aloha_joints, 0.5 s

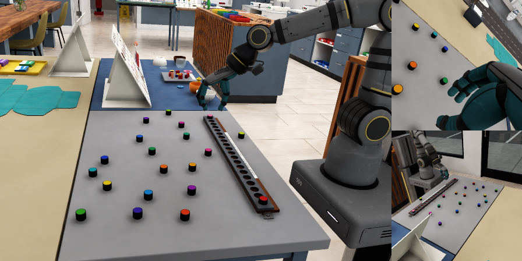R joints 4 -11 -27 123 11 31 -25, 407 -173 968, 0 0 -100, 97 -25 0, 29, tips 13 18 104, 20 59 105, 5 60 105. Torso joints 465. Base. Camera 700 678 1280, -26 -88 -40, -97 25 7
[0.062, -0.185, -0.478, 2.148, 0.191, 0.548, -0.435, 0.36, 0.013, 0.018, 0.104, 0.020, 0.059, 0.105, 0.005, 0.060, 0.105, 0.465, 0.000, 0.000, 0.000]

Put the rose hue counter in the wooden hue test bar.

[0.058, -0.119, -0.587, 2.161, 0.319, 0.496, -0.603, 0.38, 0.013, 0.017, 0.104, 0.020, 0.061, 0.105, 0.005, 0.061, 0.105, 0.465, 0.000, 0.000, 0.000]
